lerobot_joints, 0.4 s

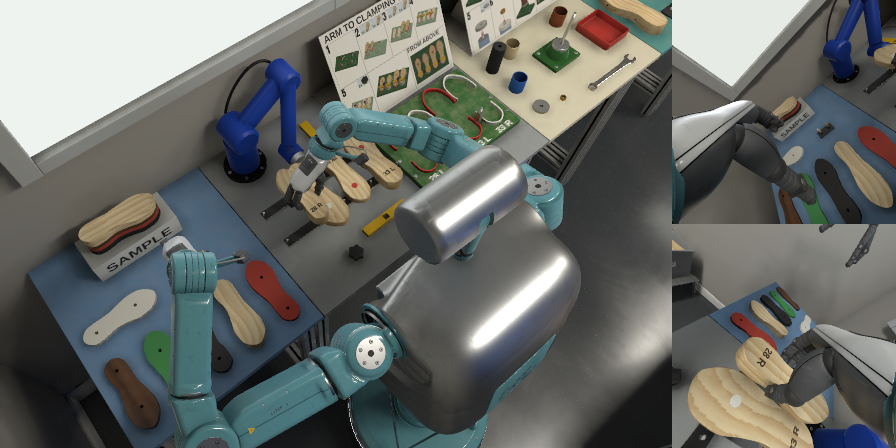R joints 77 9 -54 89 78 -85 -20, 466 61 175, 0 0 -100, 1 100 0, 38, tips 16 20 124, 20 72 125, 4 74 125. L joints 125 86 -77 121 91 -93 35, 399 390 331, 0 0 -100, -100 0 0, 96, tips 15 12 123, 21 -106 124, 4 -106 125. Torso joints 289. Base. Camera -130 463 1345, 37 -31 -88, -64 -77 0
{"right_j1.pos": 76.6, "right_j2.pos": 8.6, "right_j3.pos": -54.1, "right_j4.pos": 88.8, "right_j5.pos": 78.3, "right_j6.pos": -84.8, "right_j7.pos": -20.2, "right_grip.pos": 39, "right_thumb_x.pos": 15.5, "right_thumb_y.pos": 20.5, "right_thumb_z.pos": 124.3, "right_index_x.pos": 20.4, "right_index_y.pos": 72.4, "right_index_z.pos": 125.1, "right_middle_x.pos": 3.6, "right_middle_y.pos": 73.8, "right_middle_z.pos": 125.4, "left_j1.pos": 125.4, "left_j2.pos": 86.2, "left_j3.pos": -76.8, "left_j4.pos": 121.0, "left_j5.pos": 91.3, "left_j6.pos": -93.4, "left_j7.pos": 34.8, "left_grip.pos": 100, "left_thumb_x.pos": 15.2, "left_thumb_y.pos": 12.0, "left_thumb_z.pos": 123.1, "left_index_x.pos": 21.2, "left_index_y.pos": -105.7, "left_index_z.pos": 124.2, "left_middle_x.pos": 4.1, "left_middle_y.pos": -106.2, "left_middle_z.pos": 125.3, "t1.pos": 289.2, "forward.pos": 0.0, "left.pos": 0.0, "turn_left.pos": 0.0}

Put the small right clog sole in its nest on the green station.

{"right_j1.pos": 73.9, "right_j2.pos": 25.4, "right_j3.pos": -47.8, "right_j4.pos": 98.7, "right_j5.pos": 87.5, "right_j6.pos": -89.1, "right_j7.pos": -25.5, "right_grip.pos": 24, "right_thumb_x.pos": 18.6, "right_thumb_y.pos": 60.1, "right_thumb_z.pos": 109.1, "right_index_x.pos": 20.1, "right_index_y.pos": 46.7, "right_index_z.pos": 117.1, "right_middle_x.pos": 4.2, "right_middle_y.pos": 57.3, "right_middle_z.pos": 120.2, "left_j1.pos": 125.5, "left_j2.pos": 86.2, "left_j3.pos": -76.7, "left_j4.pos": 121.0, "left_j5.pos": 91.4, "left_j6.pos": -93.5, "left_j7.pos": 34.8, "left_grip.pos": 100, "left_thumb_x.pos": 15.2, "left_thumb_y.pos": 12.0, "left_thumb_z.pos": 123.1, "left_index_x.pos": 21.2, "left_index_y.pos": -105.7, "left_index_z.pos": 124.2, "left_middle_x.pos": 4.1, "left_middle_y.pos": -106.2, "left_middle_z.pos": 125.3, "t1.pos": 288.6, "forward.pos": -0.1, "left.pos": 0.1, "turn_left.pos": 0.0}
